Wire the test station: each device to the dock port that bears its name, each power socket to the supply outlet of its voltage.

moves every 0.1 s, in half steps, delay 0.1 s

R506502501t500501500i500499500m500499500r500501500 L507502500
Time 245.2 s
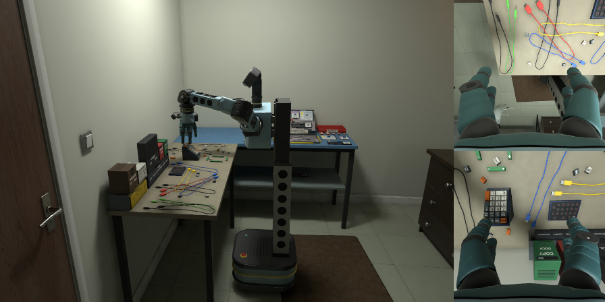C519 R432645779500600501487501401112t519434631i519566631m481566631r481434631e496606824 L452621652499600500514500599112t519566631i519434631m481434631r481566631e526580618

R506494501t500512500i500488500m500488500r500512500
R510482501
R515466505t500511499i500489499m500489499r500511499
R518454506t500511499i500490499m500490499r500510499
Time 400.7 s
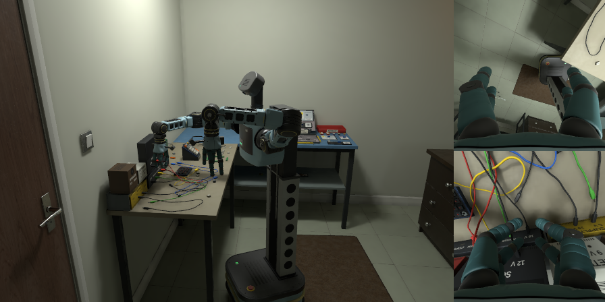C519 R407669680498600501465500406019t519482631i519517631m481518631r481482631e457617739 L487622549500600500471500596112t519566631i519434631m481434631r481566631e566579548

R574570468498554497500e503528505
R569580483498550497500
R559578497499538498500
R545568508499526498500
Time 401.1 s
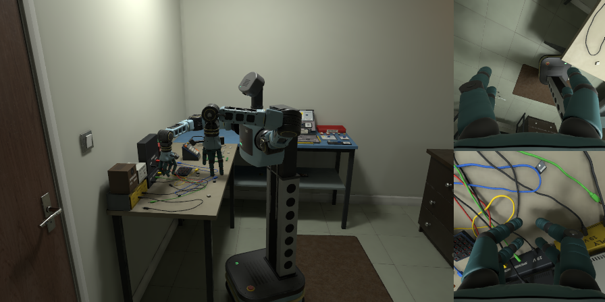C519 R418680674501600500438500421019t519482631i519517631m481518631r481482631e458621740 L487622549500600500471500596112t519566631i519434631m481434631r481566631e566580548

R532552511
R521530508499508498500
hold
R506504501
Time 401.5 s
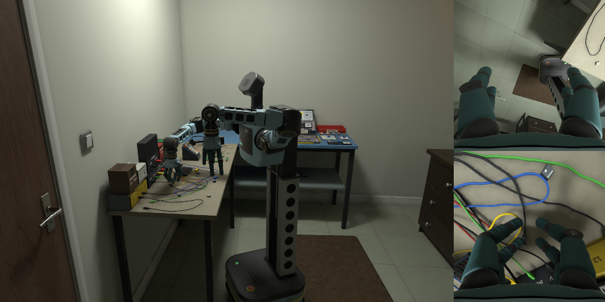C519 R424690675501600499429500429019t519482631i519517631m481518631r481482631e459625743 L487622549500600500471500596112t519566631i519434631m481434631r481566631e566579548

hold
hold
hold
R499500506496510498500i500499500m500498500r500501500
R493498511489522493500t500504499i500494498m500493498r500506498
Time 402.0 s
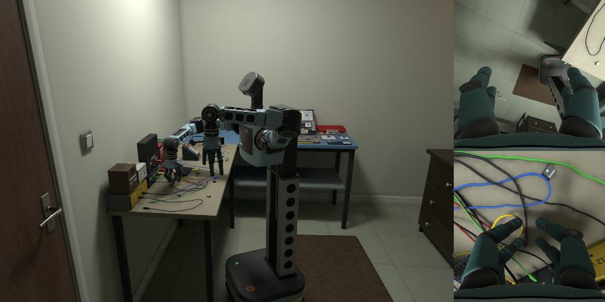C519 R424691675502600499429500430019t519482631i519517631m481518631r481482631e459625743 L487622549500600500471500596112t519566631i519434631m481434631r481566631e566579548

R486496520481536488500t499500500i500499500m500499500r500501500
R482496525477544486500t500504499i500493498m500493498r500507498
R483498527480544486500t500500501i500502501m500502501r500499501
R486500523481538488500i500502501r500498501
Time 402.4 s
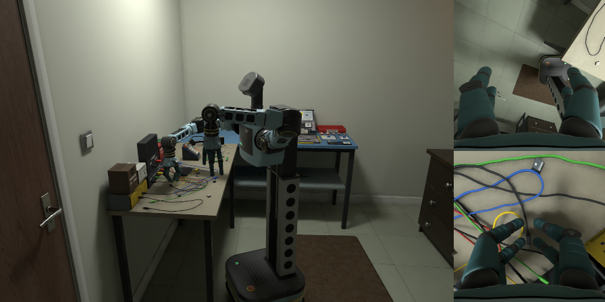C519 R422690678507599487416499446012t519485630i519513630m481512630r481487630e461626747 L487622549500600500471500596112t519566631i519434631m481434631r481566631e566579548

R491512515486526492500m500504501
R496526509491516496500
R500542504
R503550501e497514488
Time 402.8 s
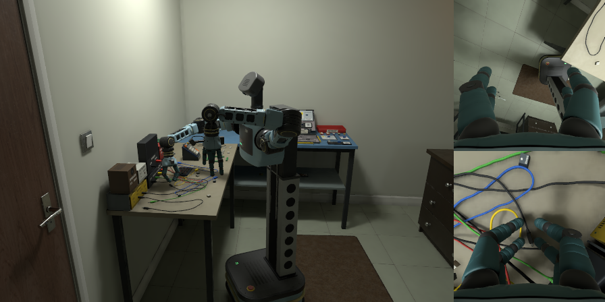C519 R420693681509597478408500460015t519484631i519515631m481516631r481484631e464628752 L487622549500600500471500596112t519566631i519434631m481434631r481566631e566579548

R503546498e495512484
R503534498t500506500i500495500m500494500r500505500e496512486
R504520500
Rt500506500i500495500m500494500r500505500
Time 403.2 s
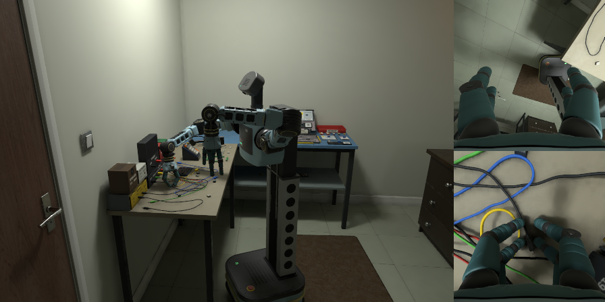C519 R420700681509597478408500460010t519487631i519514631m481514631r481486631e464629751 L487622549500600500471500596112t519566631i519434631m481434631r481566631e566579548

Rt500506500i500495500m500499500r500501500
R504502500t500506499i500495500
Rt500506499i500495500r500500499
Rt500505500i500495500
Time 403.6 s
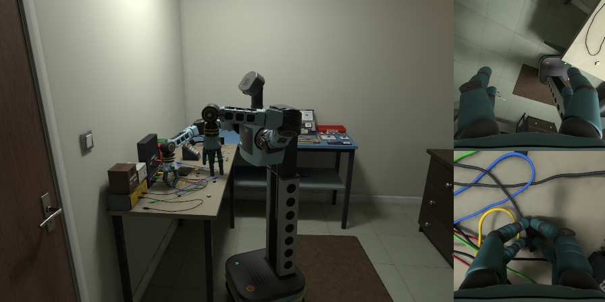C519 R420700681509597478408499460000t519494631i519508631m481513632r481487632e464630751 L487622549500600500471500596112t519566631i519434631m481434631r481566631e566579548

Rt500505500i500494500
Ri500493499
Ri500495498m500497499r500502500
Rt500508497i500489495m500490497r500508498
Rt500512494i500482491m500484494r500514495
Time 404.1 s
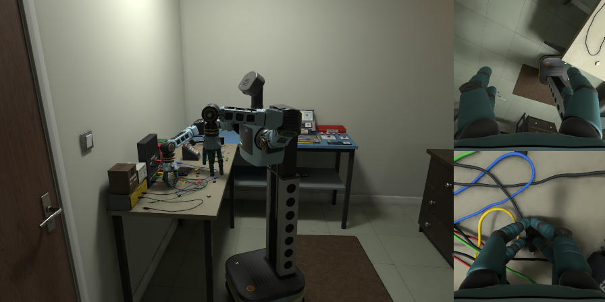C519 R420700681509597478408499460000t519496633i519508633m481513632r481486631e464630751 L487622549500600500471500596112t519566631i519434631m481434631r481566631e566579548

Rt500516491i500476487m500479490r500520491
Rm500479490
R503500498
R502492496500496500500
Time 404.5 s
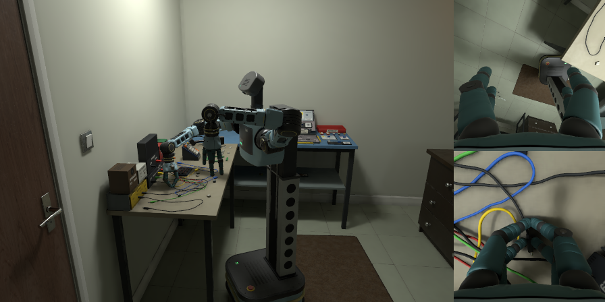C519 R420700681509597478408499460000t519497632i519508633m481510631r481488631e464630751 L487622549500600500471500596112t519566631i519434631m481434631r481566631e566579548

R502484492500488500500m500480490
R499482479500468500500
R498488466500444500500
R493494455500424500500
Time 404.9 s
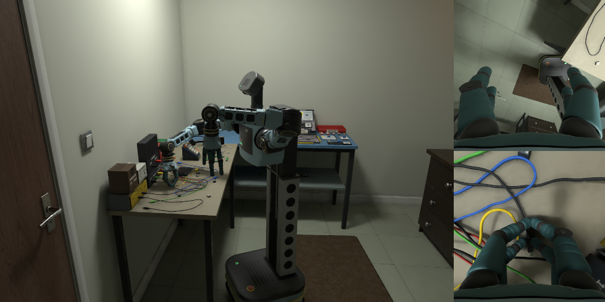C519 R419699680511597479411499454000t519497632i519508633m481510631r481488631e463630749 L487622549500600500471500596112t519566631i519434631m481434631r481566631e566579548

R492498449500414500500
R493500450501414502500
R493502455501420502500
R496508467501440502500t500512493i500479489m500483492r500517492
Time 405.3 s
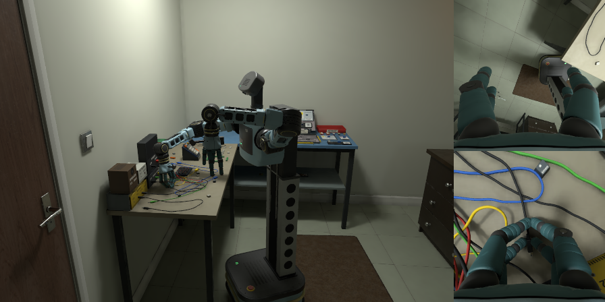C519 R418698672520597486442500419000t519497632i519508633m481510631r481488631e458631737 L487622549500600500471500596112t519566631i519434631m481434631r481566631e566579548

R499514479500462500500t500508496i500486493m500489495r500511496
R502514492t500503497i500491495m500492497r500508497
Rt500493499i500502498m500499499r500502499
R504504500t500486500i500510499m500505500r500497500
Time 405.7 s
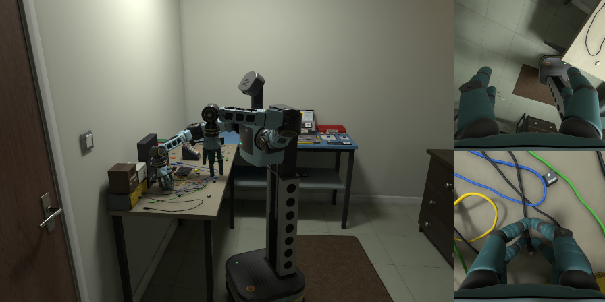C519 R417700668523597492467500406000t519496632i519508632m481510631r481488631e457632728 L487622549500600500471500596112t519566631i519434631m481434631r481566631e566579548

R504502500501500502500t500487500i500511500m500506500r500497500
Rt500492500i500508500r500497500
hold
Rm500501500
